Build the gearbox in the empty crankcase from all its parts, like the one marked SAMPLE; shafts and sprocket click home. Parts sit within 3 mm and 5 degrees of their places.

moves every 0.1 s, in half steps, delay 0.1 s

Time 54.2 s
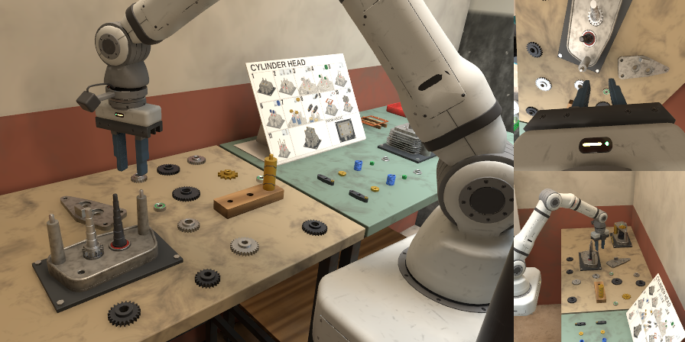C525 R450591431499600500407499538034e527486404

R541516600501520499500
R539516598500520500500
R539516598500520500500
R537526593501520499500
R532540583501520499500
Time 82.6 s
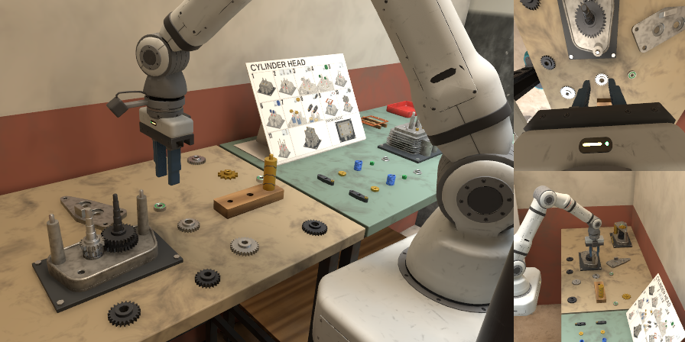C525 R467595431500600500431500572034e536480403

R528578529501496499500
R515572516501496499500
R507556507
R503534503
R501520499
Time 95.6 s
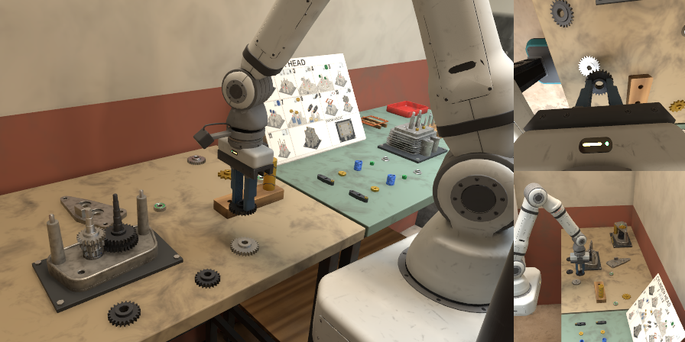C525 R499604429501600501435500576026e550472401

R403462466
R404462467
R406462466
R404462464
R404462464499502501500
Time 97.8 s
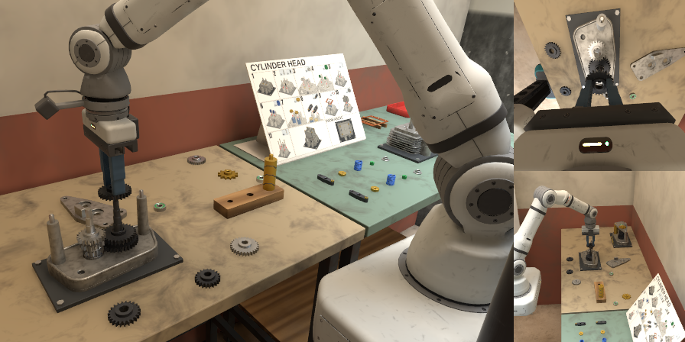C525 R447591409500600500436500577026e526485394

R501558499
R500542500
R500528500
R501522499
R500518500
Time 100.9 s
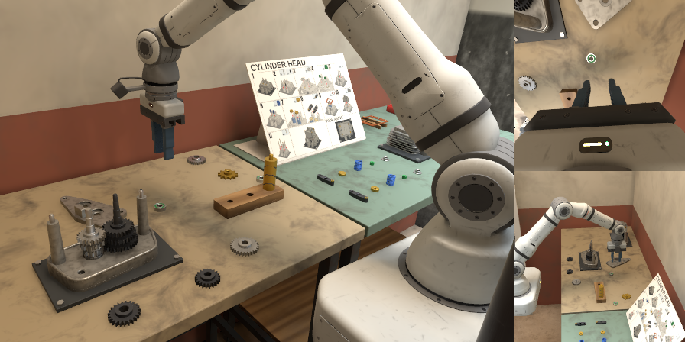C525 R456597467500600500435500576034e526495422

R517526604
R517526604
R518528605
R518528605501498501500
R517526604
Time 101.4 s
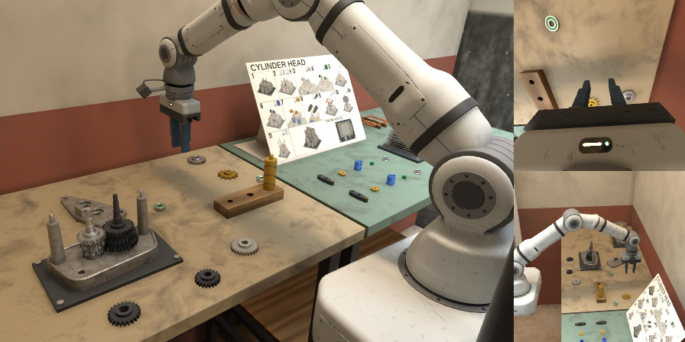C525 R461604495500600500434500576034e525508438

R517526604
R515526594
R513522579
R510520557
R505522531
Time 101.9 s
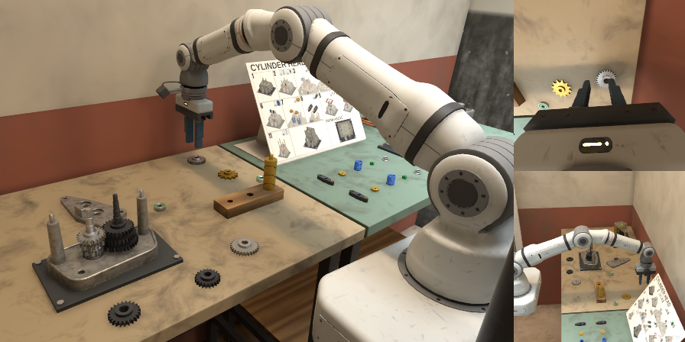C525 R465611520500600500434500575034e525528453

R503522514501498499500
R499516504
R500510500
hold
hold
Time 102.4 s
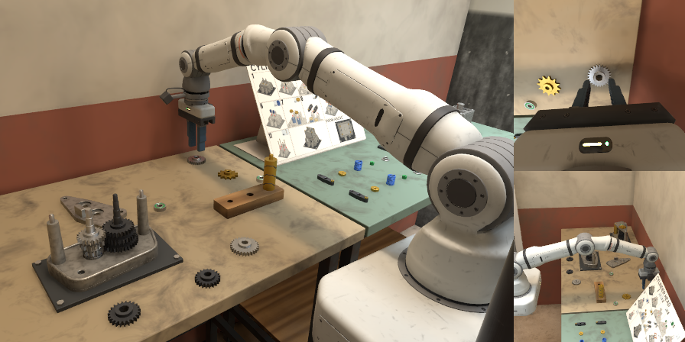C525 R465616524501600500433500574034e525536456

hold
hold
R500514500
R500528500
R500536500
R501532499
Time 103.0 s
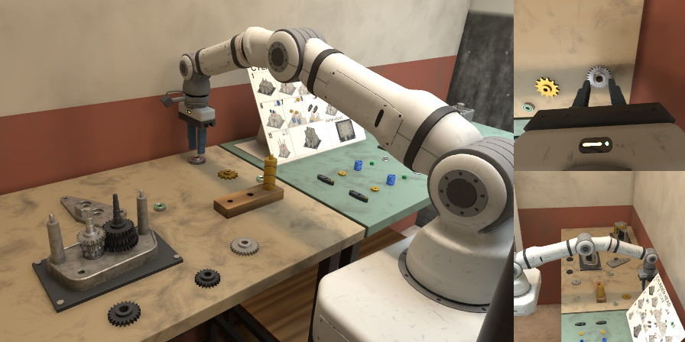C525 R466619525500600500433500574034e524537456

R501522499
R500512500
hold
hold
R500502500500500500482
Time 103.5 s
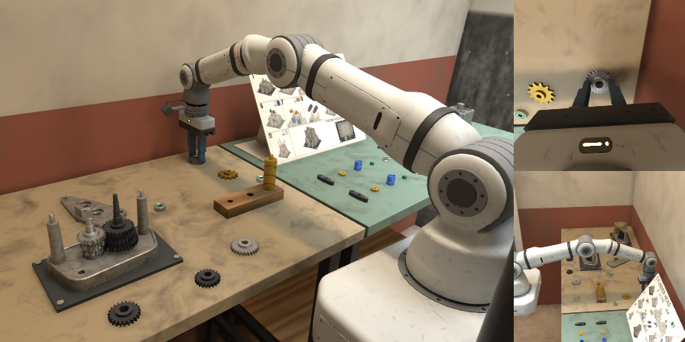C525 R466624525500600501433500574034e524540457

hold
hold
R501502499
R500500497
R500488494
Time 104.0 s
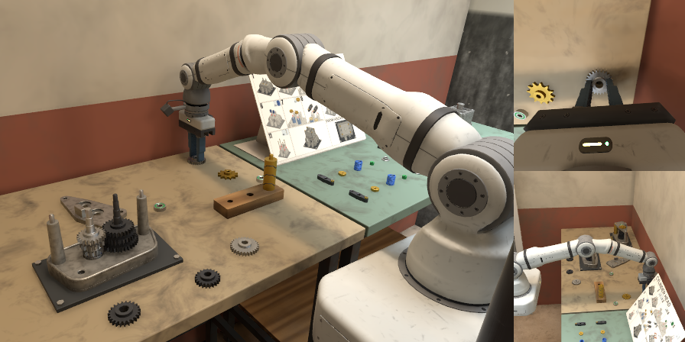C525 R466624525500600501433500574026e524539456

R497474489
R493468470
R490470446
R483470422500502500500
R478466405
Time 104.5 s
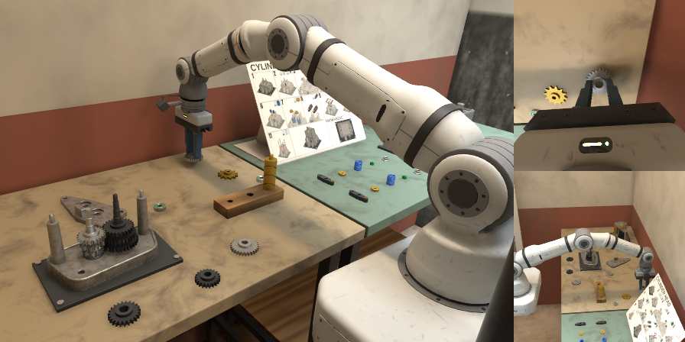C525 R464618516500600501433500574026e524530453

R476464395
R476462392
R478464394
R476464395
R476464395
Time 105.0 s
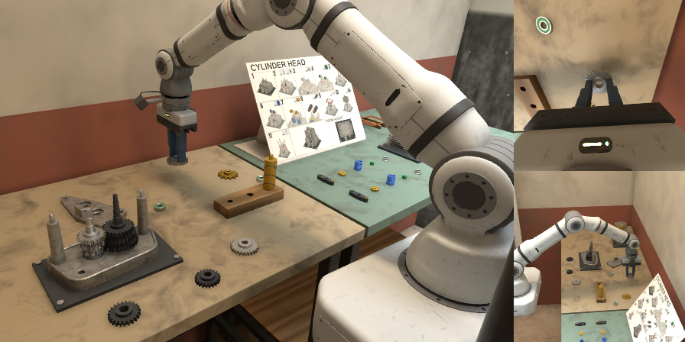C525 R458609489500600501434500575026e522510437

R476464395
R476464395500502500500
R476464395
R476464392
R476466395
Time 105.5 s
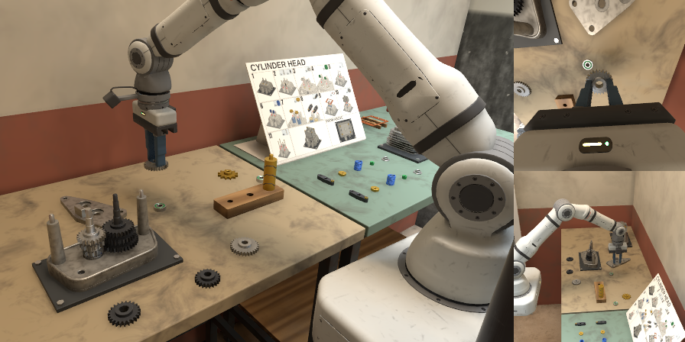C525 R451600461500600501435499576026e522497421

R476466395
R476464395
R476464395
R476464395
R476466395499502501500
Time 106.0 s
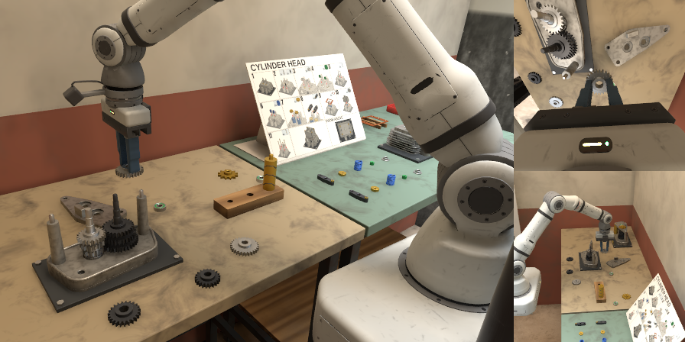C525 R445591433500600501435499576026e523490406

R476466395
R476466401
R478472408
R483490428
R490508449
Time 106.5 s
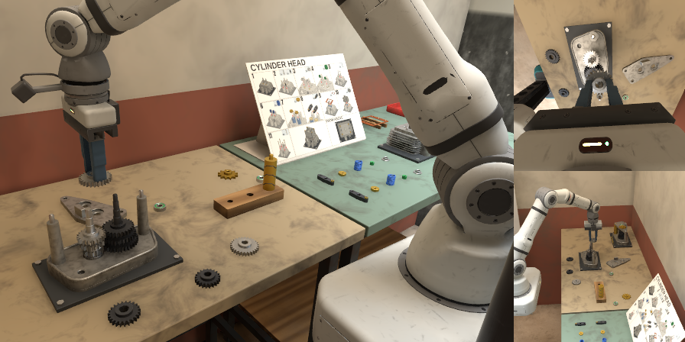C525 R439583407500600501435499576026e524486394

R493526470
R497534486
R499528496
R500516500
R500506500
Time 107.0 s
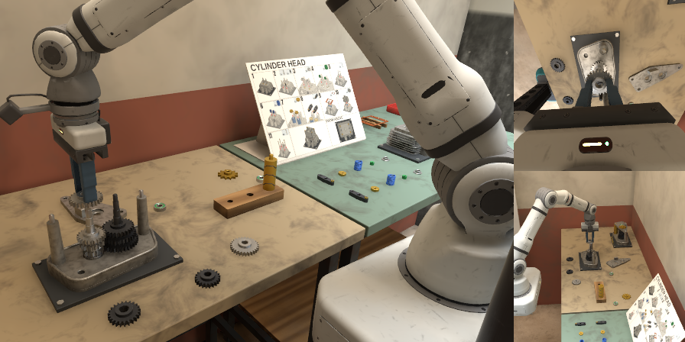C525 R438590401500600500435499576026e521488391

hold
hold
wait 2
R503518500500502500500
R503536500
R500546500
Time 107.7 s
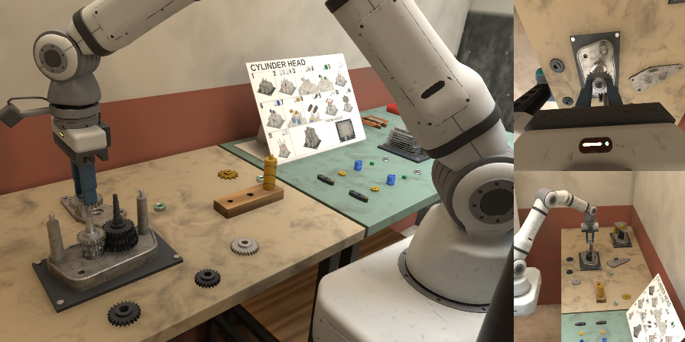C525 R438591401499600500436499576026e520489391

R500542500
R500528500
R500514500
R500510500
R503512500
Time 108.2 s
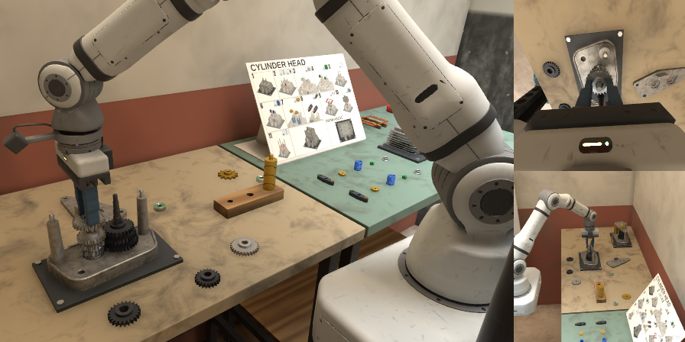C525 R438601401500600500436499577026e517492391

R500516500
R500516500
R500510500
hold
hold
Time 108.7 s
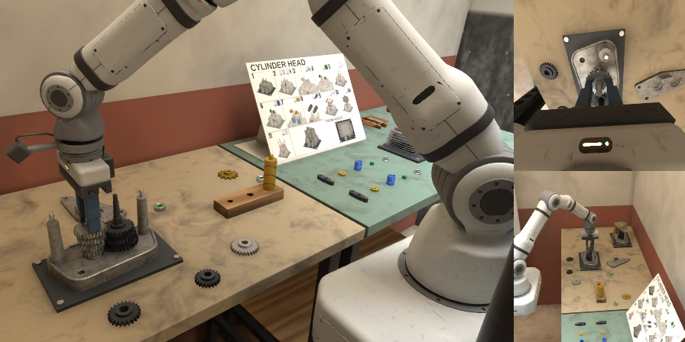C525 R438604401500600500436499577026e515494392

R500502500500500500510
R500502500500500500508
hold
hold
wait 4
R501490499
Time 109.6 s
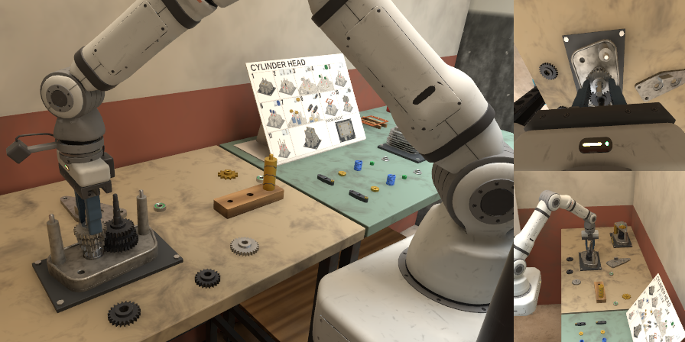C525 R438604401500600500436499577034e515494392

R501472499
R504454493500502500500
R510444485
R523454469500502500500
R536472454500502500500
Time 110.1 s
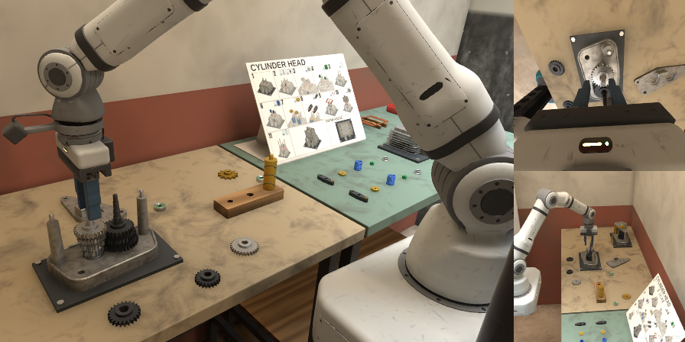C525 R439595399499600500437499577034e519490390

R548494437
R557512423500502500500
R561530422500504500500
R558544427499504499500
R545560443499504499500
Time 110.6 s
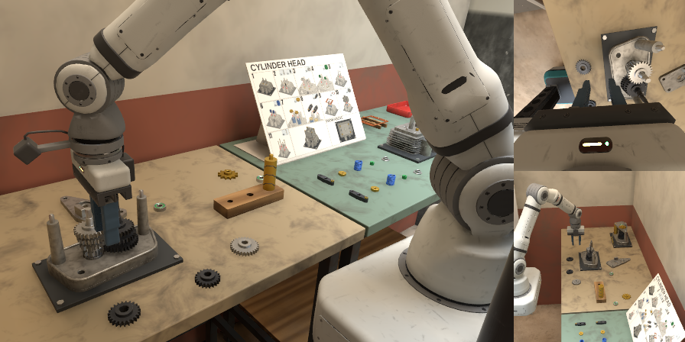C525 R453597381499600501439499579034e528482383

R530574460
R516572476500502500500
R507556490
R503538497
R501522499
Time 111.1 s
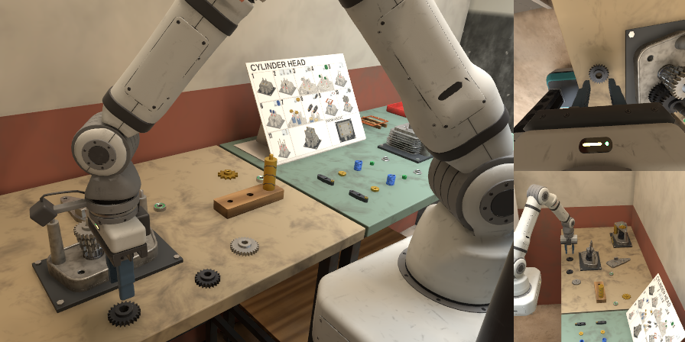C525 R459614373500600500440500580034e523486378

R500510500
hold
hold
R500500500
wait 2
R500514500
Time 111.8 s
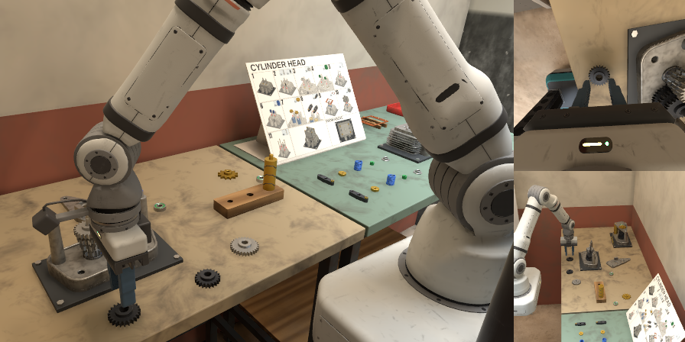C525 R459616373500600500440500580034e521487378

R499530499
R499536499
R500530500
R501520499
R500512500
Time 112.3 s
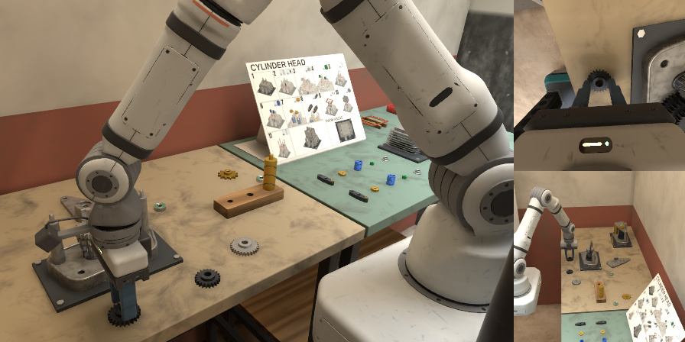C525 R459623373500600500440500580034e518491378

R500506500
hold
hold
R500502500500500500481
hold
hold
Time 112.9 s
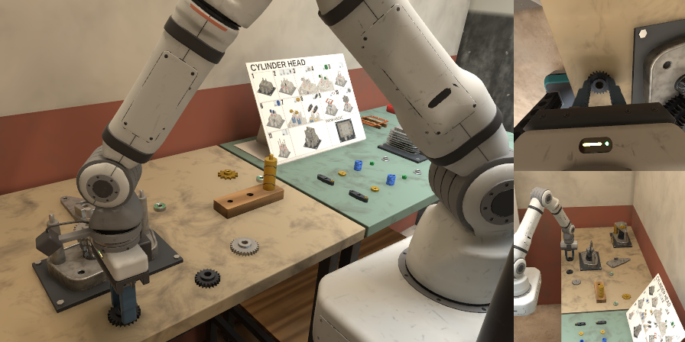C525 R459624373500600500440500580028e517492377

hold
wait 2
R500490500
R500472500
R499444504
R496416513500498500500
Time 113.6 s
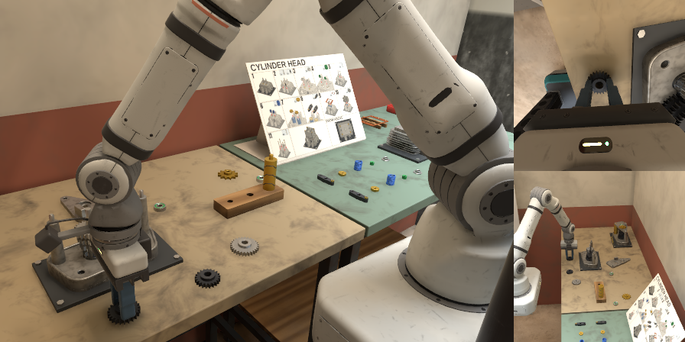C525 R459622373500600500440500580026e518490378

R491402528
R485402542500496500500
R481414560
R475428575501496499500
R470440587
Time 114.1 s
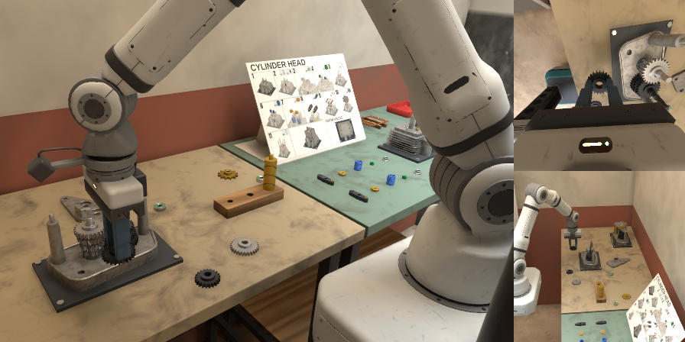C525 R456598382499600500438499579026e529481382

R467450593500498500500
R470458587500498500500
R475466575
R482480553500498500500
R490500532
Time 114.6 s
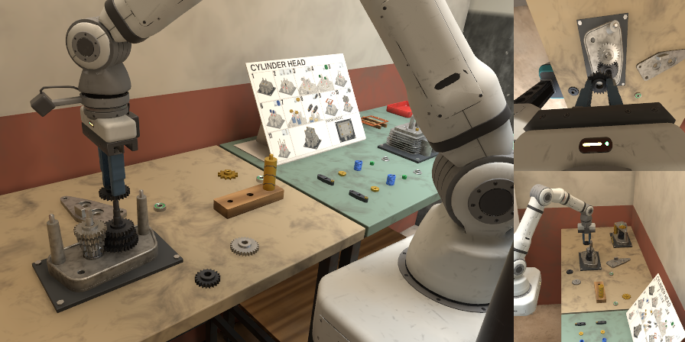C525 R448586404500600500437500577026e529482391

R495510515
R497512503
R500508500
hold
hold
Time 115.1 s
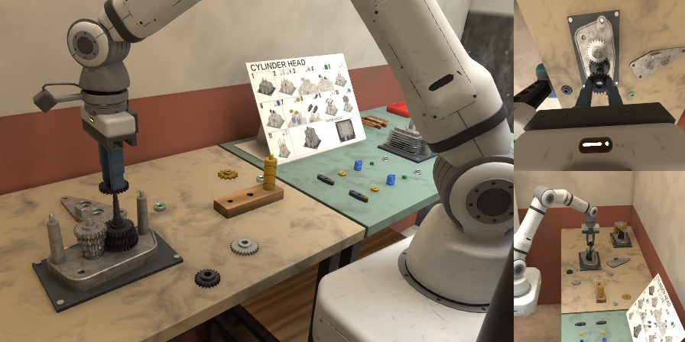C525 R447587409500600500436500577026e527483394

hold
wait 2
R500518500
R500536500
R500552500
R500556500
